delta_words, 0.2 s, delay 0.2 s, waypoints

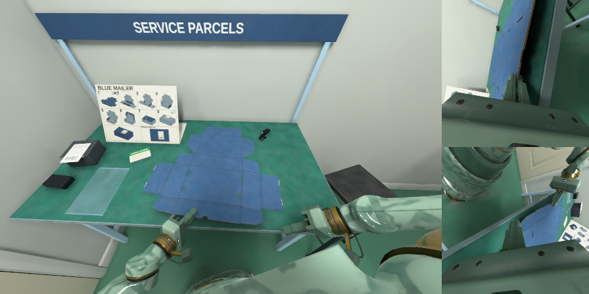R 209 510 130, -70 71 2, -71 -70 4, 0. L -101 561 201, 47 34 82, -5 93 -36, 2. Base. Head -15 46. Camera 586, 0 72 69, 100 0 0

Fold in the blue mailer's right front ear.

R near 1 tipaway 0 L right 10 up 2 near 42 tipaway 0 close 2 B500500500
